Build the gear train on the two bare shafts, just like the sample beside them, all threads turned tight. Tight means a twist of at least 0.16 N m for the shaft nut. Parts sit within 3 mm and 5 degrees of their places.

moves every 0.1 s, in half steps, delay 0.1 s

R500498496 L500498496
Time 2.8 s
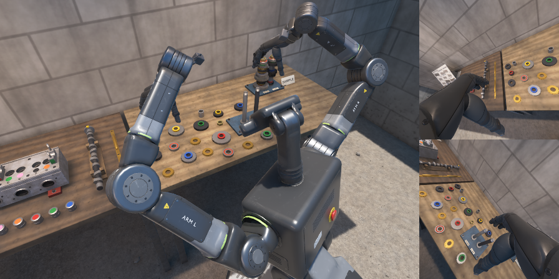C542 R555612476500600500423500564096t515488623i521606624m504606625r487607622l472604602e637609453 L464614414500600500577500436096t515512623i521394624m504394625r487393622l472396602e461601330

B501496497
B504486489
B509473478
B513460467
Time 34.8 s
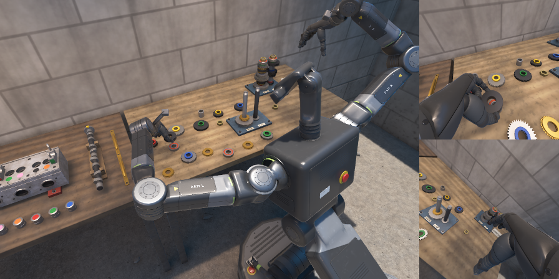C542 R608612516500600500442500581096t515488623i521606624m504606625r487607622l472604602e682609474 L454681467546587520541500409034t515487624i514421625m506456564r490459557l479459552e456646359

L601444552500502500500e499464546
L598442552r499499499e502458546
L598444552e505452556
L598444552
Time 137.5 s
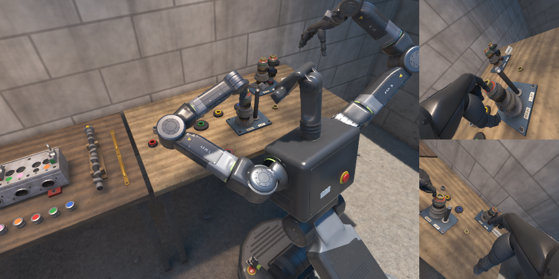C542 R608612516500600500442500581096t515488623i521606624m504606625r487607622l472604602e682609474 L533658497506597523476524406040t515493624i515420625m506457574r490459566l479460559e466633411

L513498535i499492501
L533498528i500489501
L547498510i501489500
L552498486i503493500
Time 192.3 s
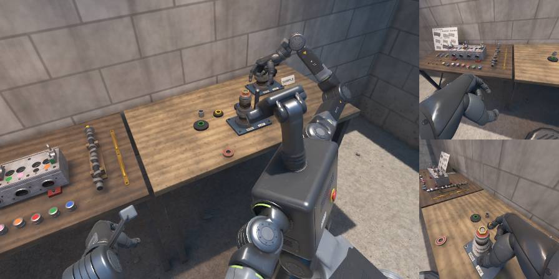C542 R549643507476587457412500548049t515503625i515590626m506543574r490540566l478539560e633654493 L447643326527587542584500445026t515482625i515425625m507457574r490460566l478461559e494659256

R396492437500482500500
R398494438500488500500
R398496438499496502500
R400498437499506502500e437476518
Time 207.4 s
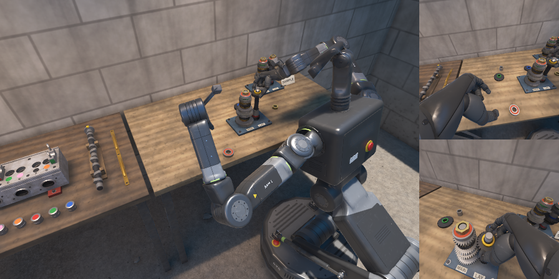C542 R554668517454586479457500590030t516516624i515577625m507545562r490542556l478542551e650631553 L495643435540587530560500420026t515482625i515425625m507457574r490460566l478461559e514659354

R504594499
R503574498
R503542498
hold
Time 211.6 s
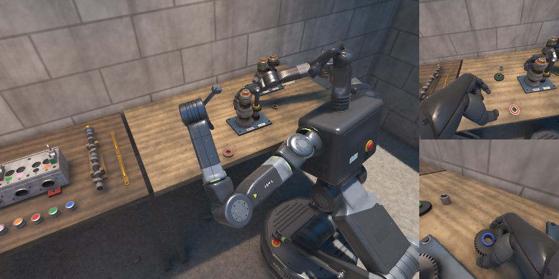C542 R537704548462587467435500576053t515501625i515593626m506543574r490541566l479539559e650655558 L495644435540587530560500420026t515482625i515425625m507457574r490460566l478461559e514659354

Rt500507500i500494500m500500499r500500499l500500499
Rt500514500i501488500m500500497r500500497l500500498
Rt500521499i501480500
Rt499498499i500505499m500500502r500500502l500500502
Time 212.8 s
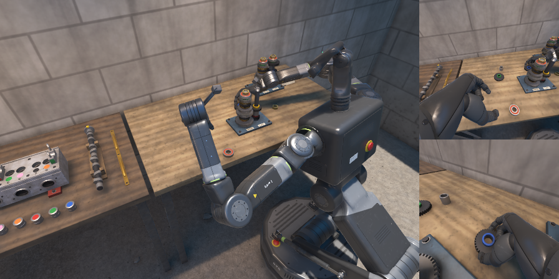C542 R537702548462587468435500576038t515511624i516584625m507544569r490540561l479539555e650653558 L495644435540587530560500420026t515482625i515425625m507457574r490460566l478461559e514659354

R533392492501520502500
R547382488500530500500m500500497r500501497l500501498e527432494
R557380484500536500500e527424490
R561382479500538500500
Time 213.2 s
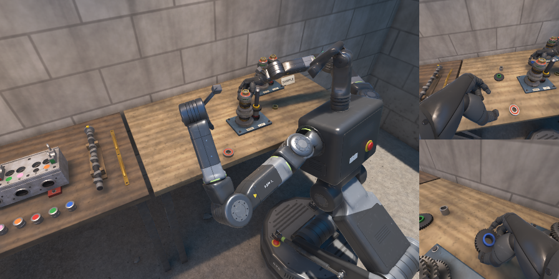C542 R544682546457587474447500585038t515512624i515584625m507544565r490541558l479540552e656641557 L495643435540587530560500420026t515482625i515425625m507457574r490460566l478461559e514659353

R558390469500532500500i503473496m500501498r499501499l500501499
R554388459500524500500
R550392445
R541398432499502498500r500501499l500501499
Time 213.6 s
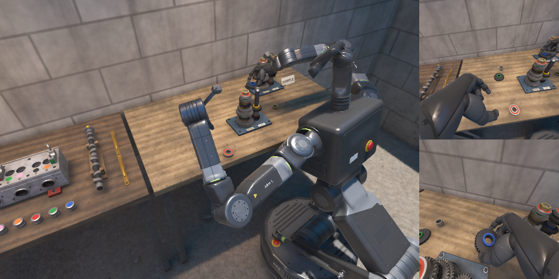C542 R554661540453586483465499594038t515512624i516584625m507544563r490542557l478541551e659629553 L495644435540586530560500420026t515482625i515425625m507457574r490460566l478461559e514659354

R526416413499492498500e493444476
R511436404500488500500e481448474
R495478412500486500500e466470482
R483510434500488500500e462488489
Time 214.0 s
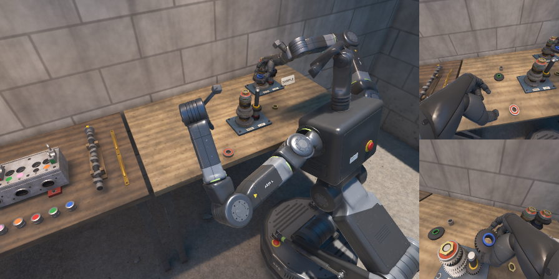C542 R557647524454587481461499592038t515512624i516584626m507545563r490542556l478542551e656619549 L495644435540587530560500420026t515482625i515425625m507457574r490460566l478461559e514659354

R486522464
hold
R503498498
hold
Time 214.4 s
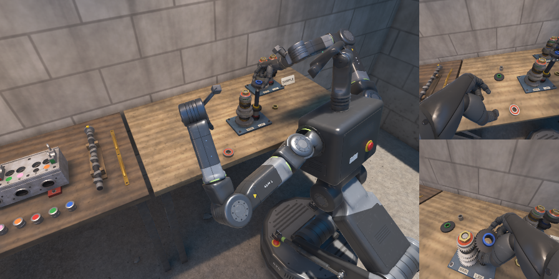C542 R555650517455587479457500590038t515512624i516584626m507545563r490542556l478542551e653619549 L495644435540587530560500420026t515482625i515425625m507457574r490460566l478461559e514659354

hold
R499506498t504526495r500501500
R496516498
R498526497
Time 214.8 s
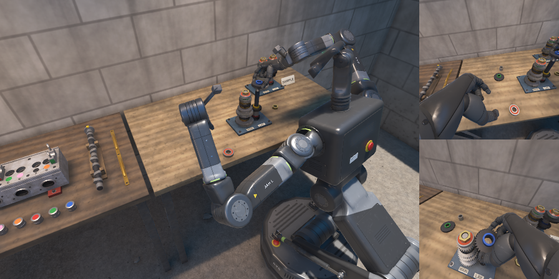C542 R554651517455587479457500590038t516512624i516584626m507545563r490543556l478542551e652620549 L495644435540587530560500420026t515482625i515425625m507457574r490460566l478461559e514659354

R502530499
R503546501
R503564501
R502582499
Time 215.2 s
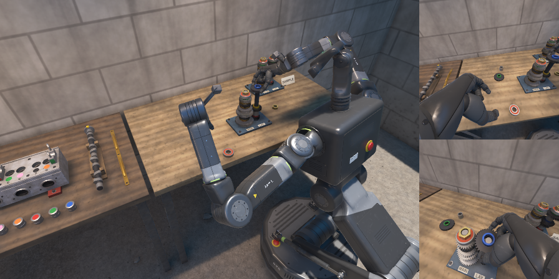C542 R554659517455587479457500590038t516512624i515584625m507545563r490543556l478542551e651624551 L495643435540587530560500420026t515482625i515425625m507457574r490460566l478461559e514659354

R502590499
R502584499e486538512
R502566499e488528508
R502536499
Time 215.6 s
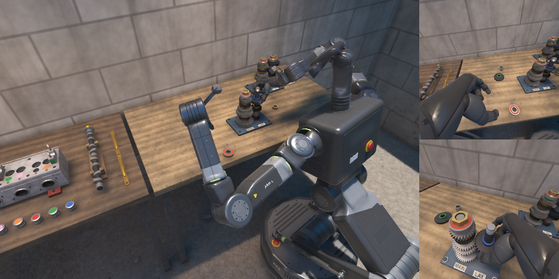C542 R554676517455587479457500590038t516512624i515584625m507545563r490543556l478542551e649631553 L495644435540587530560500420026t515482625i515425625m507457574r490460566l478461559e514659354

hold
hold
hold
hold
R502498499t501513499i501486499
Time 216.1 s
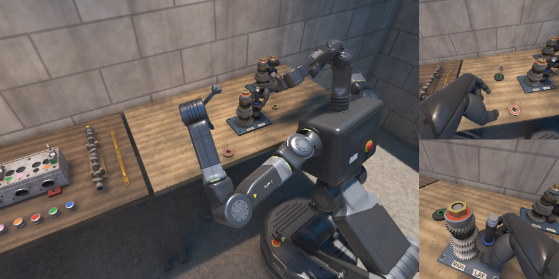C542 R554679517455587479457500590038t516511624i515584625m507545563r490543556l478542551e648632553 L495644435540587530560500420026t515482625i515425625m507457574r490460566l478461559e514660354

Rt501500500i500500501
Rt500499500i500501500
Rt500499500i500501500
Rt500498500i500501500
Rt500498500i500502500
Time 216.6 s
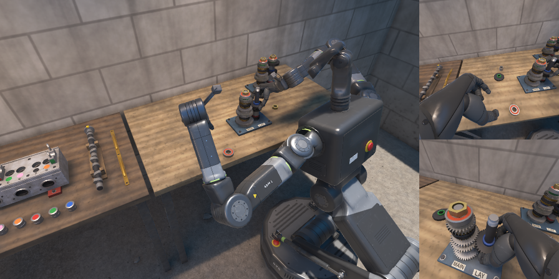C542 R554679517455587479457500590042t515509624i515587626m507545563r490543556l478542551e648632553 L495644435540587530560500420026t515482625i515425625m507457574r490460566l478461559e514660354

Rt500490500i500508500m500499504r500498503l500498503
Rt500492500m500498507r500497504l500499503
Ri500503500m500498507r500498506l501498506
Rm500500506l500500504
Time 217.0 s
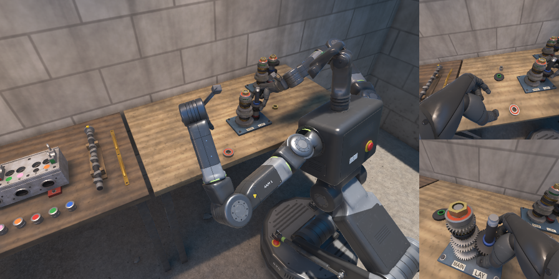C542 R554679517455587479457500590053t515501624i515594626m507542569r490540560l478540554e648632553 L495644435540587530560500420026t515482625i515425625m507457574r490460566l478461559e514660354

R515488512m500501505l500500502
R537470533500502500500r500500502l500500502
R538454561500506500500r500500502
R513452585500514500500r500500502
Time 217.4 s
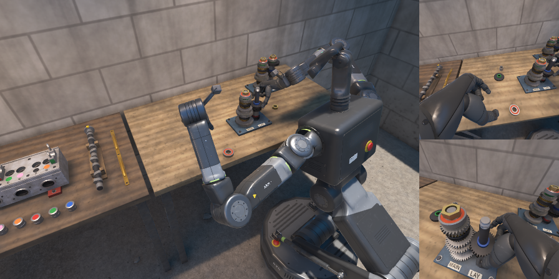C542 R558675522454587480459500591053t515501624i515593626m507543574r490540564l478540558e656632554 L495644435540586530560500420026t515482625i515425625m507457574r490460566l478461559e514660354

R476458598500520500500r500500502l501500501
R446466600500526500500r500500502e475490495
R432472596500532500500e447486489
R425472593500536500500l500499501e428484483
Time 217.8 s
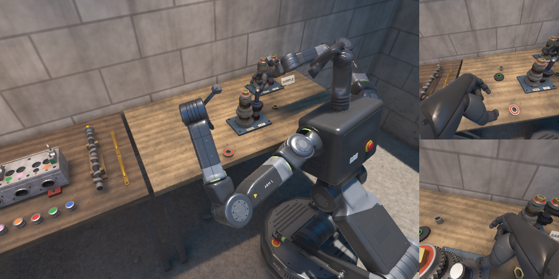C542 R550668542452587486474500596053t515501624i515593626m507543574r490540566l479540559e654630553 L495644435540586530560500420026t515482625i515425625m507457574r490460566l478461559e514659354

R423474590501540502500e416486479
R420474589501542502500
R423474580501540502500
R434476567503534501500
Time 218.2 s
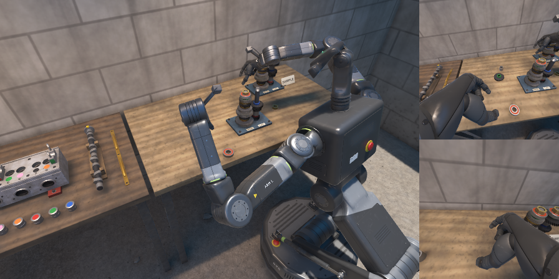C542 R535663559450587499499501600053t515501624i515593626m507543574r490540566l479539559e638628549 L495644435540587530560500420026t515482625i515425625m507457574r490460566l478461559e514659354

R454482547503524501500
R478490524
hold
hold
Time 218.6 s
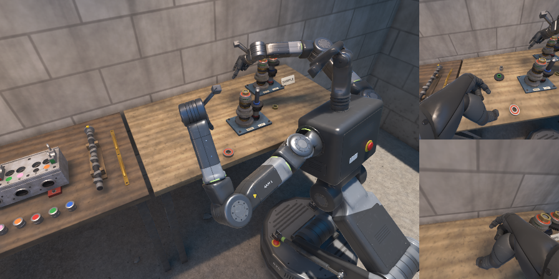C542 R529661566451587505510500600053t515501624i515593626m507543574r490540566l479539559e630628546 L495644435540587530560500420026t515482625i515425625m507457574r490460566l478461559e514659354

hold
B500501500
B499505499
B497512497
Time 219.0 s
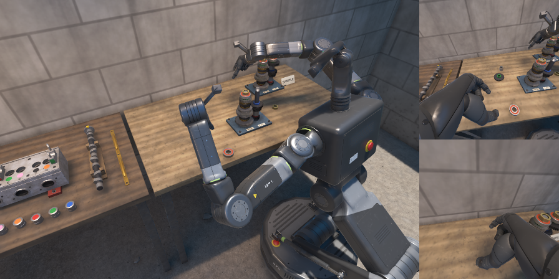C542 R529661566450587505510500600053t515501624i515593626m507543574r490540566l479539559e629628545 L494643435540587530560500420026t515482625i515425625m507457574r490460566l478461559e513659353

B494521494
B492530492
B490538489
B488545487
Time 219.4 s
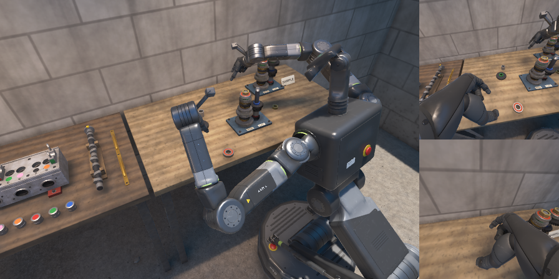C542 R525661558450587506512500599053t515501624i515593626m507543574r490540566l479539559e624628536 L487643429541587529558500419026t515482625i515425625m507457574r490460566l478461559e504659346

B487551486
B486555485
B485558484
B484561482
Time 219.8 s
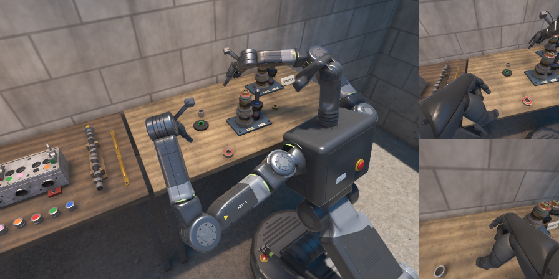C542 R516661545451587508517500599053t515501624i515593626m507543574r490540566l479539559e614628517 L472644417542587527554500416026t515482625i515425625m507457574r490460566l478461559e486659334

B484563482
B485563483
B485560484
B485557484
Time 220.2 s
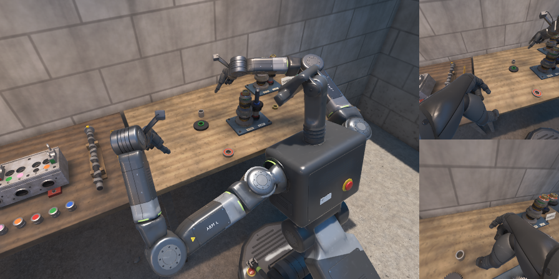C542 R504661529451587511521500598053t515501624i515593626m507543574r490540566l479539559e602628497 L454644403544586525550500413026t515482625i515425625m507457574r490460566l478461559e464659320

B486554484
B488548486
B489542488
B491535491
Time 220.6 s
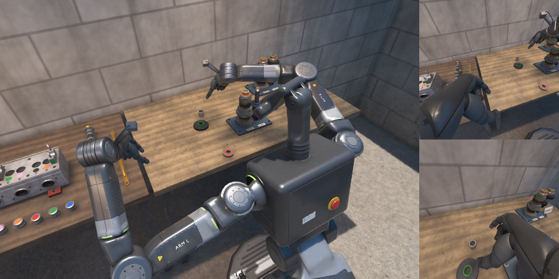C542 R495661518452587513526500597053t515501624i515593626m507543574r490540566l479539559e591628482 L440644394544586523546500411026t515482625i515425625m507457574r490460566l478461559e446659311

B493527493
B496518495
B498509497
hold
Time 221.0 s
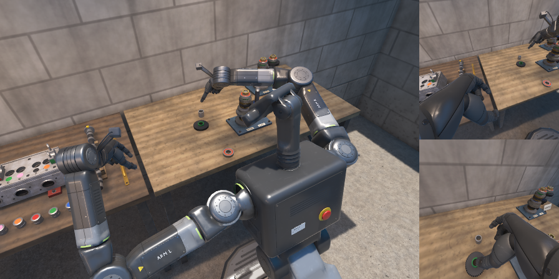C542 R491661513452587514527500596053t515501624i515593626m507543574r490540566l479539559e587628476 L434644390545586523545500411026t515482625i515425625m507457574r490460566l478461559e438659307

hold
hold
hold
hold
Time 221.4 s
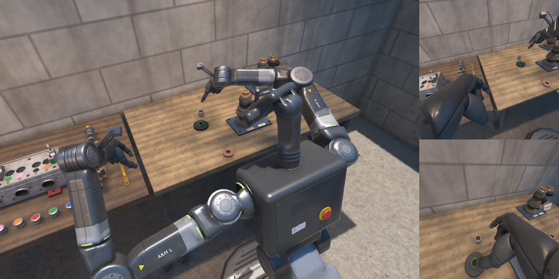C542 R491661513452587514527500596053t515501624i515593626m507543574r490540566l479539559e587628476 L434643391545587523545500411026t515482625i515425625m507457574r490460566l478461559e439659307

hold
hold
R503502503t500501500i500501500
R494526517500506500500t500507500i500496500
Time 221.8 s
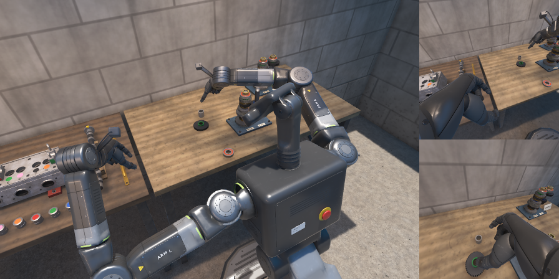C542 R491661513452587514527500596053t515501624i515593626m507543574r490540566l479539559e587628476 L434644391545587523545500411026t515482625i515425625m507457574r490460566l478461559e439659307

R484552535500512500500t500512500i500490500
R475578549500518500500i500490500
R472588557500520500500t500504500i500492500
R472594557501520501500t500503500i500497500
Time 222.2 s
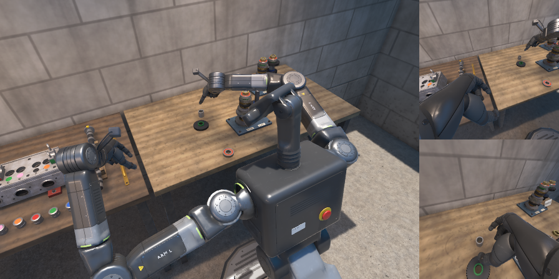C542 R487675522454587518537500593037t515512624i515583626m507543574r490540566l479539559e578635475 L434644391545587523545500411026t515482625i515425625m507457574r490460566l478461559e439659307

R476592553501518501500i500498500
R484586538501512501500t500511499i501491499m500500498r500500498l500500499
R492572521t499500500i500499500m499500500r500499500l501500500
R498544507501502501500m500500501r500500501
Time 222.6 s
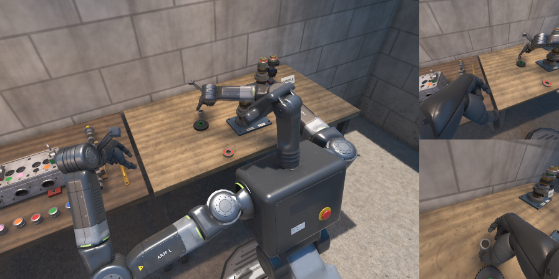C542 R483692530455587522544500590027t515518624i516576625m506543573r490540565l479539559e570646474 L434644391545587523545500411026t515482625i515425625m507457574r490460566l478461559e439659307

Rr500500501l500500501
Rt500498500
hold
hold
hold
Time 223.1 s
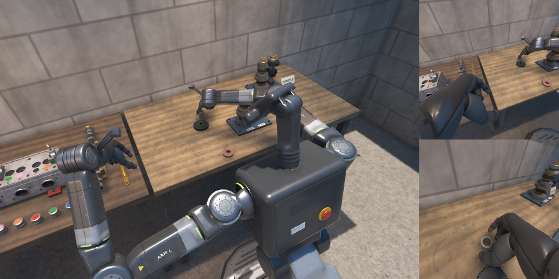C542 R483694531455586523545500589034t515513624i515580626m507543574r490540566l478539560e569647474 L434644391545587523545500411026t515482625i515425625m507457574r490460566l478461559e439659307

hold
R506498500
hold
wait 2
R500512500t500503500i500497500
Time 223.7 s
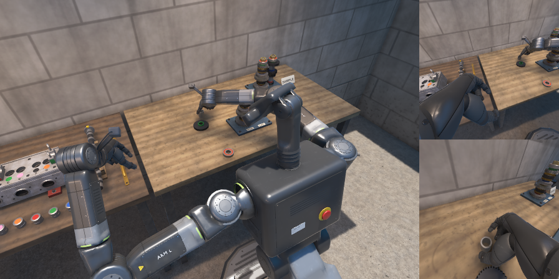C542 R483694531455586523545500589034t515513624i515580626m507543574r490540566l478539560e570647474 L434644391545587523545500411026t515482625i515425625m507457574r490460566l478461559e439659307

R500526500
R501534499t501512499i501489498m500500498r500500498l501500498
R501528499t500503500i500497500m499500500r499500500l501500500
R501516499500500500500t500508499i500491499m500500499r500500499l500500499
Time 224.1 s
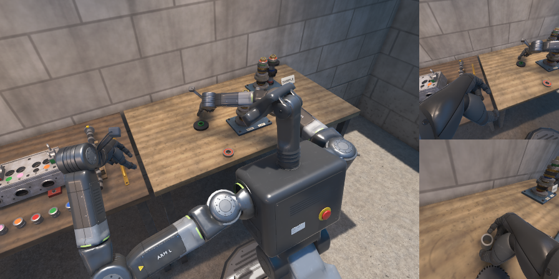C542 R483700531455586523545500589022t515521624i516572625m506543573r490540565l479539559e569650474 L434644391545587523545500411026t515482625i515425625m507457574r490460566l478461559e439659307

Rt499497500i499503500m500500501r500500501l500500501
hold
Rt500496501
hold
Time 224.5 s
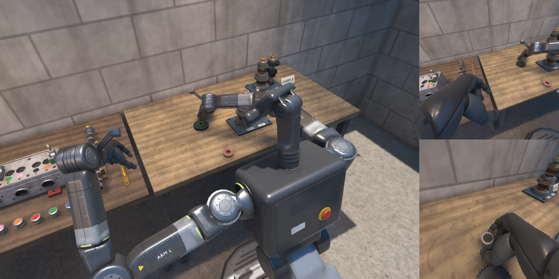C542 R483701531455587523545500589027t515518625i515575625m506543574r490540566l479539560e569650474 L434644391545587523545500411026t515482625i515425625m507457574r490460566l478461559e439659307

Rt500505500i500496500
Rt500507500
hold
Rt500505500i500497500
Rt500504500i500497500
